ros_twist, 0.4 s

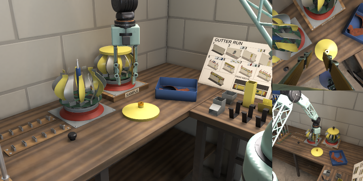R 778 -174 959, 0 0 -100, -65 -76 -1, 50. Base. Camera -42 624 1371, 64 -67 -38, -73 -69 -1

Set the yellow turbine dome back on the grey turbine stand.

twist: {linear: {x: -0.084, y: -0.096, z: -0.165}, angular: {x: 0.00, y: 0.00, z: -0.36}}
gripper: {position: 0.043}
cmd_vel: {linear: {x: 0.000, y: 0.000}, angular: {z: 0.000}}
